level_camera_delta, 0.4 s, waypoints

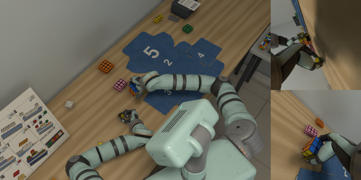R -3 1152 737, -2 100 -1, -57 0 82, 56, tips 12 7 104, 21 76 105, 7 76 106. L -73 1170 602, -80 50 33, -39 -1 -92, 7, tips 14 -25 104, 14 -52 106, 6 -38 53. Base. Camera 1185, -1 84 54, 100 1 0

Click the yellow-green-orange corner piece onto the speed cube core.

R500501501486499519515t500491500i499506500m499506500 L507500497500500500504t499503500i500497500m500500501 B500500500
